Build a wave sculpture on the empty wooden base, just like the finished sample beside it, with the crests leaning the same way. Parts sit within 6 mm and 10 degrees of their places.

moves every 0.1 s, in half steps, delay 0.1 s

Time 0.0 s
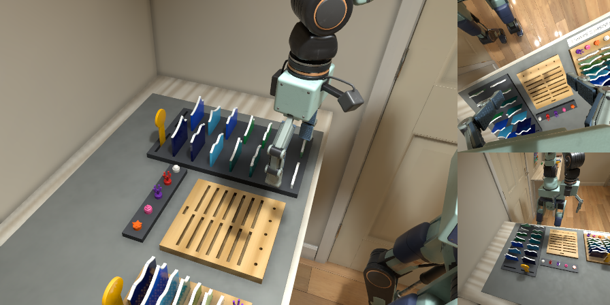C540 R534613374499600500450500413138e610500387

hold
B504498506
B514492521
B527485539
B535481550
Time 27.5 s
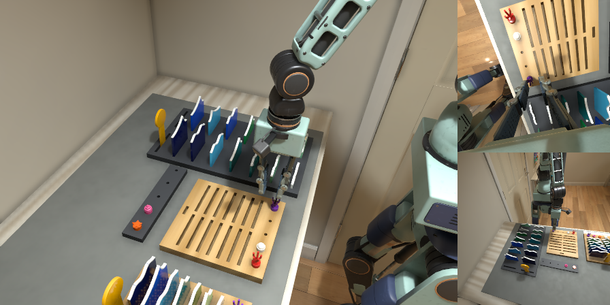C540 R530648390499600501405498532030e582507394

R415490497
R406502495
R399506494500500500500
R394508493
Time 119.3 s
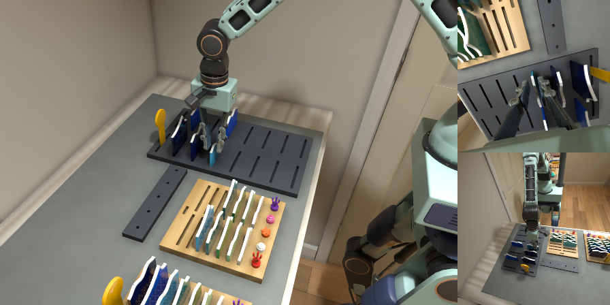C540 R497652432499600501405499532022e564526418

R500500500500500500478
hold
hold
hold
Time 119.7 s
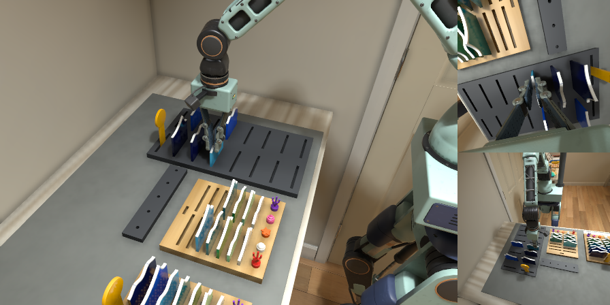C540 R497652432499600501405499532006e564526418

hold
hold
hold
hold
hold
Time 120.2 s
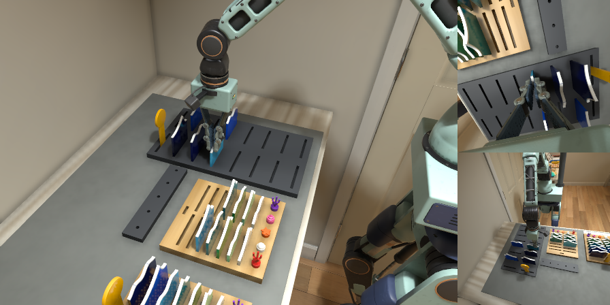C540 R497652432499600501405499532005e564526418

R500488500
R500474500
R501460497
R500454494
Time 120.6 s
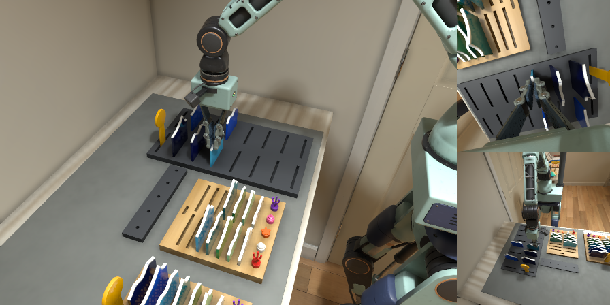C540 R497649432499600501405499532005e565525418

R502460474
R503474453
R507490426
R510498408
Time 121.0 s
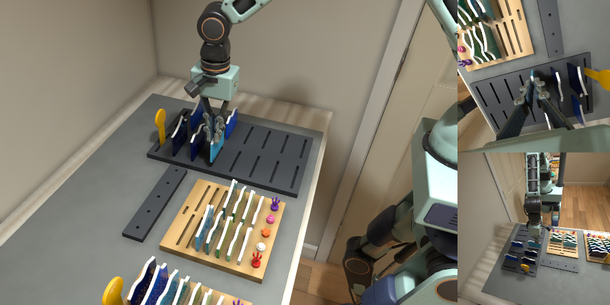C540 R498641426499600501405499532005e569520414

R509502400e502488461
R508504398
R510504402
R508502411
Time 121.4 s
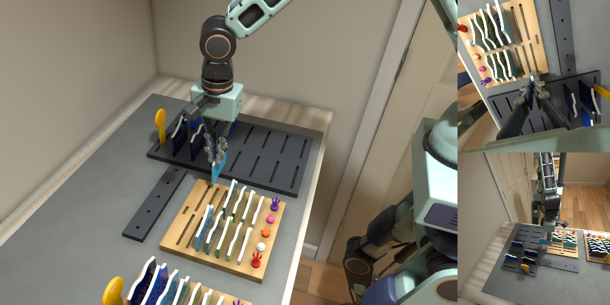C540 R500641405499600501405499532005e569517405

R508508428
R505514450
R502518474
R501518491
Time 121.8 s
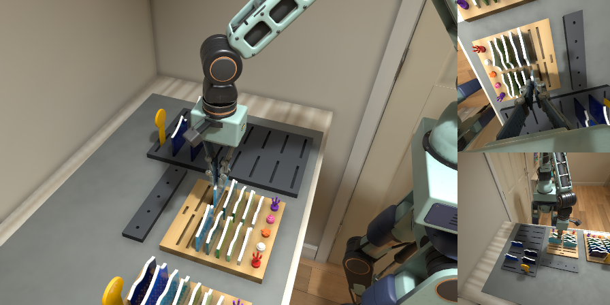C540 R501643389499600501405499532005e568517397

hold
R500504500
hold
hold
